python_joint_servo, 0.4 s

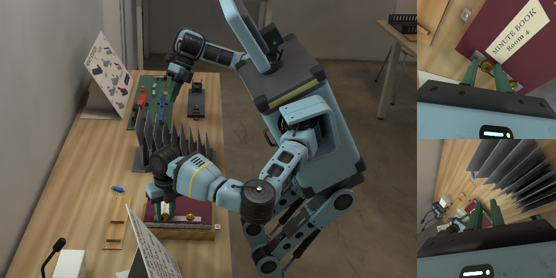R joints 123 42 -64 125 87 -89 -55, 457 -103 1066, 38 33 -86, -56 -66 -50, 18. L joints 101 54 -70 102 -100 96 153, 516 308 860, 0 0 -100, -95 -31 0, 34. Torso joints 370. Base. Camera 633 1624 1916, -16 -85 -51, -99 16 4
right.servo_j([2.141, 0.727, -1.123, 2.185, 1.518, -1.556, -0.956])
right.gripper.move(0.018)
left.servo_j([1.758, 0.944, -1.223, 1.778, -1.745, 1.683, 2.678])
left.gripper.move(0.034)
torso.move(0.370)
base.move(0.000, 0.000, 0.000)

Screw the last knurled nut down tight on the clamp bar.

right.servo_j([2.139, 0.728, -1.123, 2.185, 1.517, -1.556, -0.956])
left.servo_j([1.780, 0.948, -1.255, 1.779, -1.734, 1.668, 2.160])
left.gripper.move(0.000)
